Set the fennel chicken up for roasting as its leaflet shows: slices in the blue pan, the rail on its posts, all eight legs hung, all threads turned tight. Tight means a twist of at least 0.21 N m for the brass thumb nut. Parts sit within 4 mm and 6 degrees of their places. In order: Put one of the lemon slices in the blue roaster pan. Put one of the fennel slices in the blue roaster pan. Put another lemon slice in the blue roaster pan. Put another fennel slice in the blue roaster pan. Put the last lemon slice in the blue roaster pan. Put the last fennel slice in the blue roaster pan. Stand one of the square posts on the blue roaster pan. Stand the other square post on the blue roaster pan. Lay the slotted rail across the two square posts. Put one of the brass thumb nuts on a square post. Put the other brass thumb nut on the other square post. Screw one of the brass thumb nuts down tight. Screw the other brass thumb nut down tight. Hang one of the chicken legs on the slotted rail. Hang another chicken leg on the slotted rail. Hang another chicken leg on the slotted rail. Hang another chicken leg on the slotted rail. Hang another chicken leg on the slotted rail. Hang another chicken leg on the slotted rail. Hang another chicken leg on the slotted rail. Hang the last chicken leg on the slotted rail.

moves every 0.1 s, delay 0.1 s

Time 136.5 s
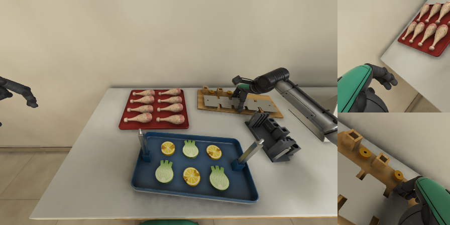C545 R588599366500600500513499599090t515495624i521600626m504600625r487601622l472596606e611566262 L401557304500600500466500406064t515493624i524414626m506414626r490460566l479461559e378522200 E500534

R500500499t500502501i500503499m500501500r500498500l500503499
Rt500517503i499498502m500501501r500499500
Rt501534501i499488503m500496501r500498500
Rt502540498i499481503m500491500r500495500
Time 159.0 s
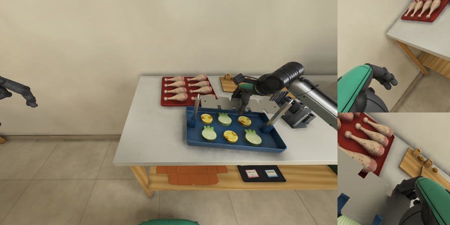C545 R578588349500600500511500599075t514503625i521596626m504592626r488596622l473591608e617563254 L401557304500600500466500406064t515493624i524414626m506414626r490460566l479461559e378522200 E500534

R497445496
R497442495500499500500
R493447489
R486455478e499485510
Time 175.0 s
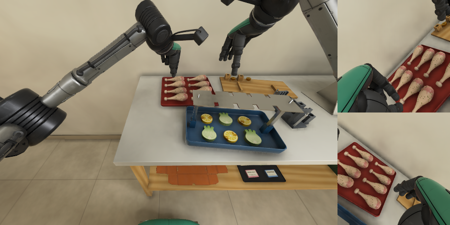C545 R552543349500600500500500600096t515489623i521604625m504605625r488605621l472603603e602546279 L508556358506598518473519405000t515463624i516444625m506457574r490460566l479461559e428547291 E500534

L477529544495500502500
L478532542495500502500
L479537539494499502500
L481536536495499502500
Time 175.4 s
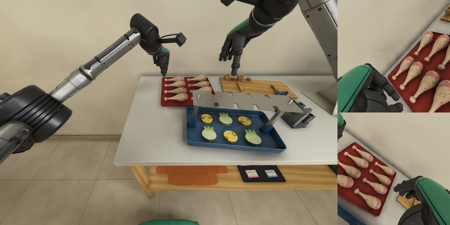C545 R552543349500600500500500600096t515489623i521604625m504605625r488605621l472603603e602546279 L496567379502600507473508404000t515463624i516444625m506457574r490460566l479461559e433546293 E500534

L485530529496500501500
L490522521497500501500
L495512510
L499504503
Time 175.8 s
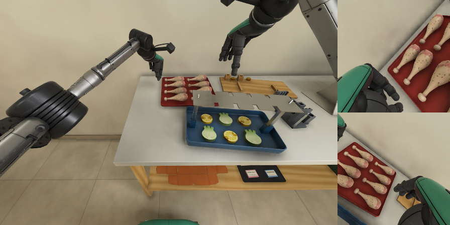C545 R552543349500600500500500600096t515489623i521604625m504605625r488605621l472603603e602546279 L489579391501600500474500403000t515463624i516444625m506457574r490460566l479461559e442544294 E500534

hold
hold
hold
hold
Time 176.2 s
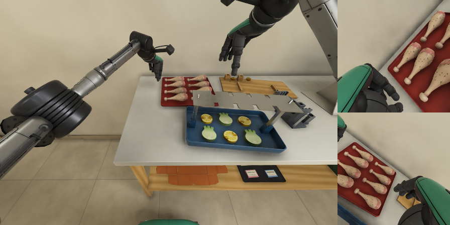C545 R552543349500600500500500600096t515489623i521604625m504605625r488605621l472603603e602546279 L489580392501600500474500403000t515463624i516444625m506457574r490460566l479461559e443544294 E500534

Lt499501500i500497501
Lt499511502i499488502m500501509
Lt500526503i502469503m499488533
Lt500540500i505466501m498458547
Lt501535498i505471499m499446539
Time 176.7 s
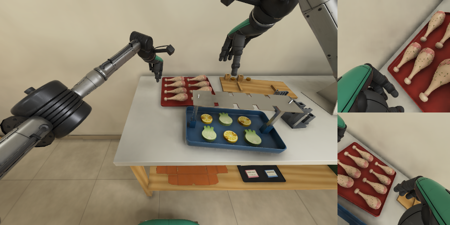C545 R552543349500600500500500600096t515489623i521604625m504605625r488605621l472603603e602546279 L489580392500600500474500403015t515474627i516430628m506457587r490460566l479461559e443544294 E500534

Lt500524496i506479496m501456517
Lt500512497i504486497m502478502
Lm502487499
hold
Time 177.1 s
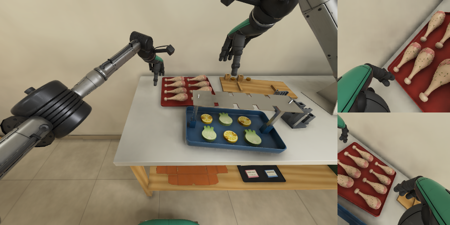C545 R552543349500600500500500600096t515489623i521604625m504605625r488605621l472603603e602546279 L489580392500600500474500403092t515508624i522399626m505404626r490460566l479461559e443544294 E500534

hold
Lm500498500
Ri501501500r500492501l500498501
Rt500499500i502501500m501501500r500468496l501480506
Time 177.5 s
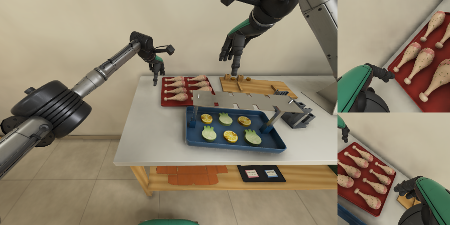C545 R552543349500600500500500600096t515489623i521604625m504605625r488605621l472603603e602546279 L489580392500600500474500403096t515512623i524396625m507394625r490460566l479461559e443544294 E500534

Ri502501500m502501500r501440472l505449498
Rt500499500i502501500m502502500r502447448l507439470
Rl505460452
Rl502487463
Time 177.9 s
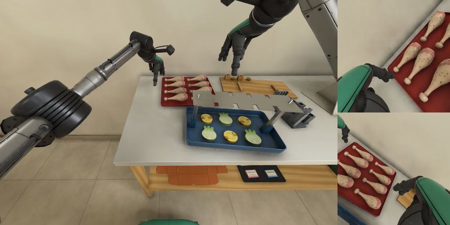C545 R552543349500600500500500600096t515488623i523605624m506606625r489541582l479542589e602546279 L489580392500600500474500403096t515512623i524396625m507394625r490460566l479461559e443544294 E500534

Rl500500485
Rr501500498l500501496
Rr501500498l500501497 L501495499t500495501i500505500m500506500
Rr500500498l500501497 L503486497t500489501i500511500m500512500
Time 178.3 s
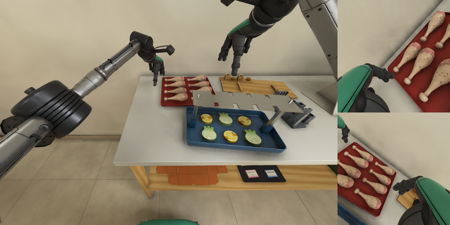C545 R552543349500600500500500600096t515488623i524606624m506607625r490540569l478538562e602546279 L489580392500600500474500403096t515512623i524396625m507394625r490460566l479461559e443544294 E500534

Rr500500497 L506472493t500488501i500510500m500512500
Rr500500498 L508459490t500487500i500506499m500512500
L504454483t500488500i500507499m500512500
L494457476t500487500i500511500m500512500e476489499
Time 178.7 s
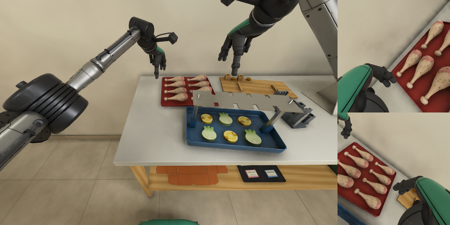C545 R552543349500600500500500600096t515488623i524606624m506607625r490540567l478539560e602546279 L492568389500600500474500403073t515497624i524408626m507409625r490460566l479461559e443541295 E500534

L480469470t500487500i500511500m500512500
L468483466t500496500i500507500m500503500
L460495464t500497500i500501500m500502500r500500499
L458499463t500501500i500502500m500502500r501500500
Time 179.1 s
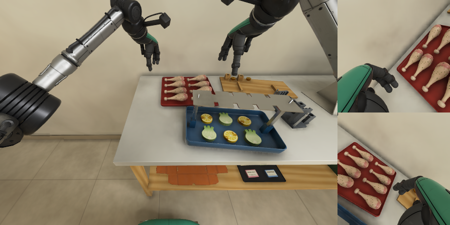C545 R552543349500600500500500600096t515488623i524606624m506607625r490540567l478539560e602546279 L483557376500600501474501403050t515485624i524420626m507420625r490460566l479461559e429540292 E500534

L458500463t500497500i500505500m500505500
L458500463i500503500m500502500
L459501464t500491499i500505499m500504499r500499498l500500498
L459501464499500501500t500499500i500501500m500501500r499500500l500501500
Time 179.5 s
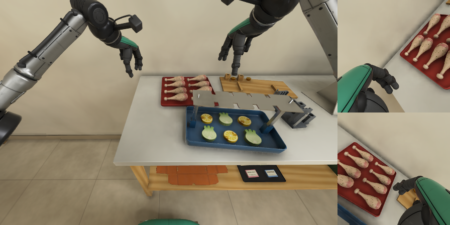C545 R552543349500600500500500600096t515488623i524606624m506607625r490540567l478539560e602546279 L466556361501600501474501403044t515483624i524423626m507424625r491460566l479461559e409546283 E500534

L464500469t500495500i500504500m500504500r499500500l500500499e465500471
L473500476t500503500i500499500m500499500r500500501l500500501
L483501485t500502500m500499500
L493501493
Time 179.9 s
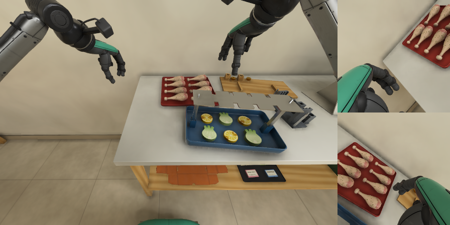C545 R552543349500600500500500600096t515488623i524606624m506607625r490540567l478539560e602546280 L453556350500600501475501403039t515480624i524426625m507426625r490460566l479461559e395547272 E500534

hold
hold
hold
B501498500
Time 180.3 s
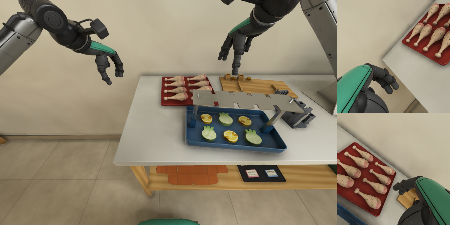C545 R552543349500600500500500600096t515488623i524606624m506607625r490540567l478539560e602546279 L452557349500600500474500403042t515482624i524424625m507425625r490460566l478461559e393547270 E500534

B502493500
B504485500
B507476500
B510468500
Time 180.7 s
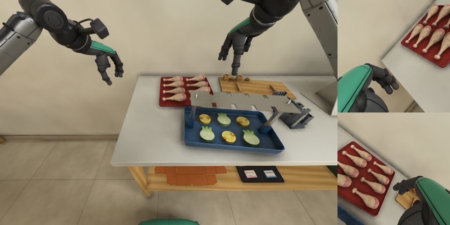C545 R552542349500600500500500600096t515488623i524606624m506607625r490540567l478539560e602546279 L452557349500600500474500403042t515482624i524424625m507425625r490460566l478461559e393547270 E500534

B512461500
B514454500
B517447500
B518442501
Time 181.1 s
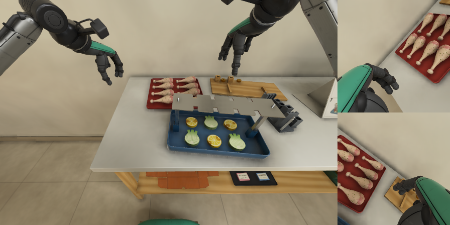C545 R552543349500600500500500600096t515488623i524606624m506607625r490540567l478539560e600546279 L452557349500600500474500403042t515482624i524424625m507425625r490460566l478461559e391547269 E500534

B519437501
B520433500
B522431500
B522429500
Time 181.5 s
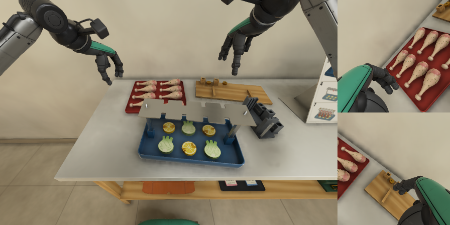C545 R552543349500600500500500600096t515488623i524606624m506607625r490540567l478539560e599546278 L452557349500600500474500403042t515482624i524424625m507425625r490460566l478461559e390547269 E500534

B522428500
B522428500
B522430500
B521432501
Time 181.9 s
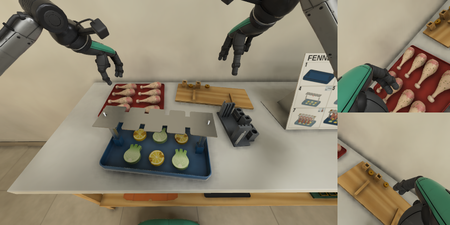C545 R552543349500600500500500600096t515488623i524606624m506607625r490540567l478539560e598546278 L452557349500600500474500403042t515482624i524424625m507425625r490460566l478461559e390547269 E500534

B520436501
B518440500
B517445500
B515451500
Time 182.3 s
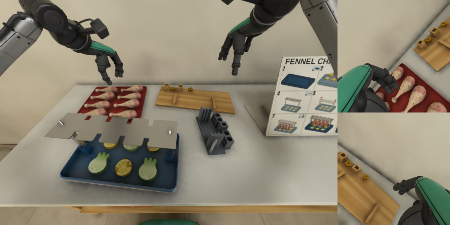C545 R552543349500600500500500600096t515488623i524606624m506607625r490540567l478539560e599546278 L452557349500600500474500403042t515482624i524424625m507425625r490460566l478461559e390547269 E500534

B513458500
B510465500
B508473500
B506481500
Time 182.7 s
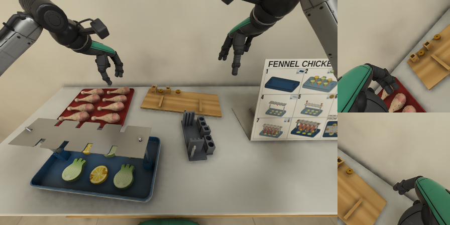C545 R552543349500600500500500600096t515488623i524606624m506607625r490540567l478539560e600546279 L452557349499600500474500403042t515482624i524424625m507425625r490460566l478461559e392547269 E500534

B503490500
hold
hold
hold
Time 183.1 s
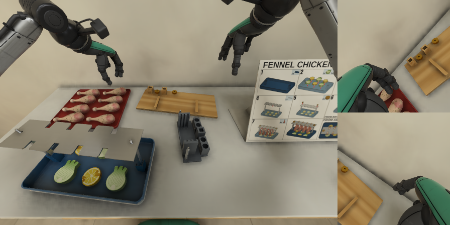C545 R552543349500600500500500600096t515488623i524606624m506607625r490540567l478539560e602546279 L452557349500600500474500403042t515482624i524424625m507425625r490460566l478461559e393547270 E500534

hold
hold
hold
hold
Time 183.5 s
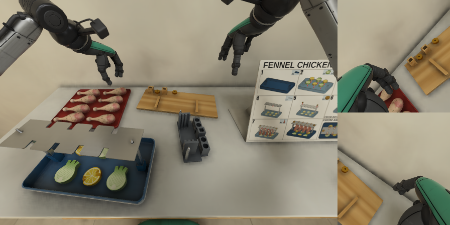C545 R552543349500600500500500600096t515488623i524606624m506607625r490540567l478539560e602546279 L452557349500600500474500403042t515482624i524424625m507425625r490460566l478461559e393547270 E500534

hold
Rt500505501i500492501m500494500 L506502507500499500500
Rt500510501i500486501m500489500 L514505517500497500500
Rt500511501i500486501m500488500 L523509529500496500500
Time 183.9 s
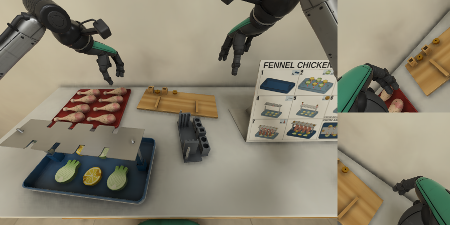C545 R552543349500600500500500600096t515491624i524600625m506603625r490540567l478539560e602546280 L454557351500600500475500403042t515482624i524424625m507425625r490460566l478461559e395547271 E500534

Rt500513500i500489500m500488500 L529512537500495500500
Rt500512500i500489500m500488500 L532514540500494500500
Rt500512500i500489500m500488500 L533514541501493500500
Rt500513500i500489500m500488500 L533516541501493500500
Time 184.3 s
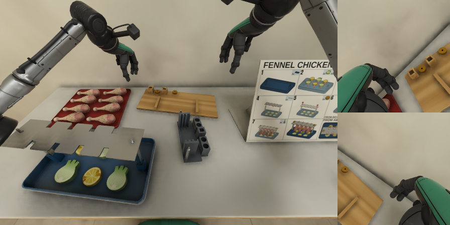C545 R552543349500600500500500600064t515507624i524584626m506587625r490540567l478539560e602546279 L465562366500600499483499402042t515482624i524424625m507425625r490460566l478461559e407547282 E500534

Ri500495500m500493500 L532520540501493500500
Rt500503500i500496500m500495500 L529527537501493500500
Rt500502500m500496500 L526532534501493500500
Rt501505499i500495499m500496499r500501499l501500499 L523537530501494500500
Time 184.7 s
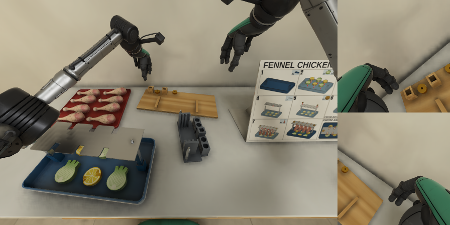C545 R552543349500600500500500600045t515516624i524576626m506578625r490540567l478539560e602546279 L477571382500600499492499400042t515482624i524424625m507425625r490460566l478461559e425547291 E500534

Rt500501500i500499500m500499500l501500500 L521538526502494500500
Rt500501500i500501500 L516533520502495500500
L511524514501496500500
L505513508
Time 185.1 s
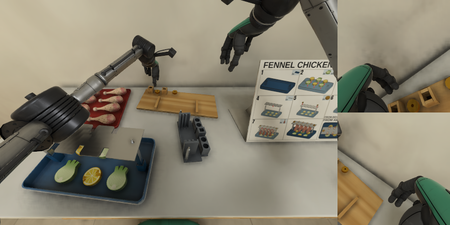C545 R552543349500600500500500600041t515518624i524575625m506576625r490540566l479539559e602546279 L485585391500600499499499400042t515482624i524424625m507425625r490460566l478461559e441548293 E500534

L502504503
hold
hold
L500508497
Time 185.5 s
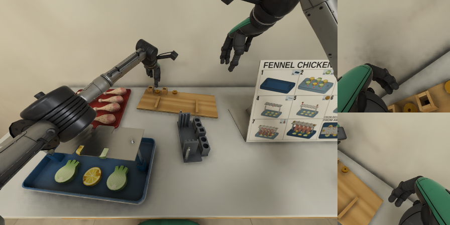C545 R552543349500600500500500600042t515519624i524575625m506576625r490541566l479539560e602546279 L486587393500600500501500400042t515482624i524424625m507425625r490460566l478461559e445547294 E500534

L500516494
L500523493e490511497
L500523495t500497500i500502500m500502500
L499522497500500500500t500492500i500508500m500508500
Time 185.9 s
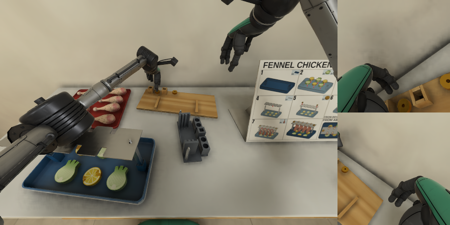C545 R552543349500600500500500600042t515519624i524575625m506576625r490541566l479539560e602546280 L486594391500600500500500400042t515482624i524424625m507425625r490460566l478461559e442551293 E500534

L497518498t500488500i500511500m500511500
L497501501t500490500i500511500m500510500
Lt500497500i500501500m500501500r500500499l500500499
L497499501t500497499i500501499m500501499r500500497l500500498
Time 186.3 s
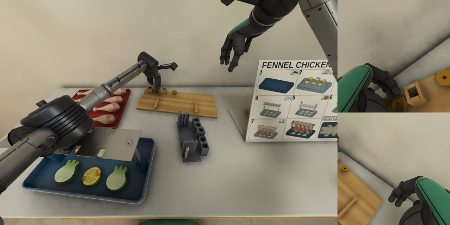C545 R552543349500600500500500600042t515519624i524575625m506576625r490541566l479539560e601546280 L486597391500600501500501400019t515470624i524436625m507436625r490460566l478461559e441552293 E500534

Lt500497499i500501500m500501500l501500497
Li500502500r500500497
Ll501499498
L499500501t500499500m500501500r499499498
Li500501500l500499499e497494501
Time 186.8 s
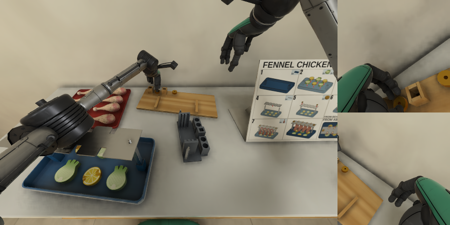C545 R552543349500600500500500600042t515519624i524575625m506576625r490541566l479539560e601546280 L486596391500600500500500400016t515468623i524436625m507436625r490460562l479461556e442552293 E500534

Lt500499500m500501500
L497499501r500500499e495492500
L501501499t500495499i500503499m500503499l500500499e502502499
Lr500499498l500500498
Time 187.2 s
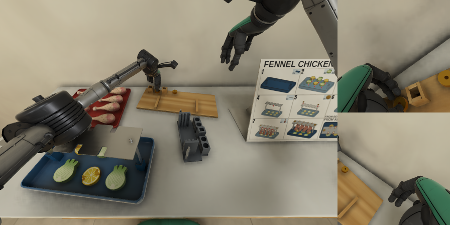C545 R552542349500600500500500600042t515519624i524575625m506576625r490541566l479539560e602546279 L486596391500600500500500400014t515467623i524437625m507437625r490459561l479460555e442549293 E500534

Lt500494499i499503500m500503499r500499497
Lt500505502i500499501m500498501r500500502l500501502
L501501500
L501500500t500508501i501497500m500496501
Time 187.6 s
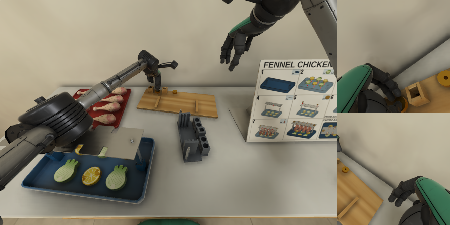C545 R552542349500600500500500600042t515519624i524575625m506576625r490541566l479539560e602546280 L487596391500600500501500400007t515462623i523440625m507440624r490458559l478460554e442551293 E500534

Lt500509500i500492500m500492500r500500502l501500502
Lt500513500i500487500m500488500r500500502
Lt500511500m500489500r500500502l501500502
Lr500500502l500500502
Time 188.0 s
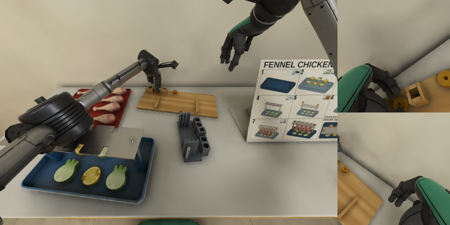C545 R552542349500600500500500600042t515519624i524575625m506576625r490541566l479539560e602546280 L487596391500600500501500400028t515474624i524431625m507431625r490459563l479461557e443550293 E500534

Lt500503500
Lr500501501l500500501
Lr500501501
L500500499
L500492499
